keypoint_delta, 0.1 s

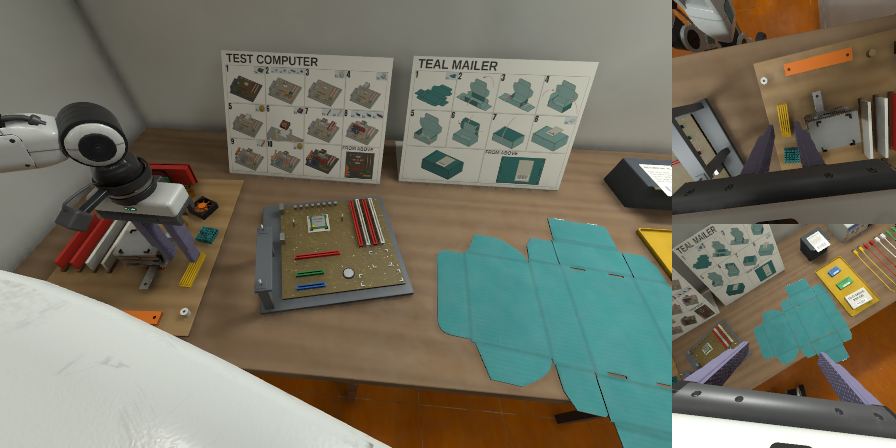R 320 141 110, 14 91 40, 71 19 -68, 128. L -296 456 309, 0 100 1, -99 0 11, 36. Base. Camera 530, 0 77 64, 100 0 0

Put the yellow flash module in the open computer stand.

R500500500 L500505500499500500499500500 B500500500
